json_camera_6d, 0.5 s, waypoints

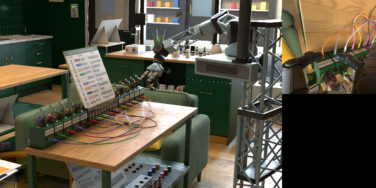R 59 -33 2825, -28 93 -21, -34 -31 -89, 36, tips 0 -30 158, 30 125 157, 0 29 160, -30 123 159. Base. Camera 1569, 2 -98 -22
{"arm": {"position": [0.059, -0.033, 2.825], "rotation": [0.895, 0.179, -0.408, -0.343, -0.307, -0.888], "gripper": 0.036, "thumb": [0.000, -0.030, 0.158], "index": [0.030, 0.125, 0.157], "middle": [0.000, 0.029, 0.160], "ring": [-0.030, 0.123, 0.159]}, "base": [0.000, 0.000, 0.000]}

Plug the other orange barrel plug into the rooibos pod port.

{"arm": {"position": [0.064, -0.074, 2.715], "rotation": [0.884, 0.246, -0.399, -0.366, -0.169, -0.915], "gripper": 0.050, "thumb": [0.000, -0.038, 0.159], "index": [0.030, 0.125, 0.157], "middle": [0.000, 0.035, 0.161], "ring": [-0.030, 0.126, 0.156]}, "base": [0.000, 0.000, 0.000]}
